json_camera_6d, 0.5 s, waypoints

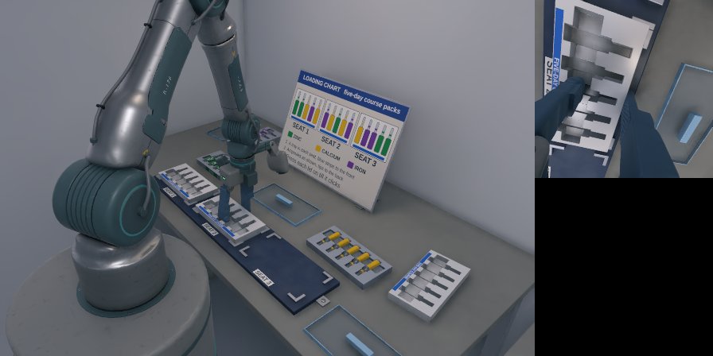R -64 87 1194, 0 85 52, 78 -33 53, 58. Base. Camera 718, -1 -86 -52
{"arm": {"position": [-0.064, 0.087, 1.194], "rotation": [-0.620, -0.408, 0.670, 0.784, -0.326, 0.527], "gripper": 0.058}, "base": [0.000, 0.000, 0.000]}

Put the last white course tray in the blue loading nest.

{"arm": {"position": [-0.063, 0.081, 1.192], "rotation": [-0.620, -0.408, 0.670, 0.784, -0.324, 0.529], "gripper": 0.053}, "base": [0.000, 0.000, 0.000]}
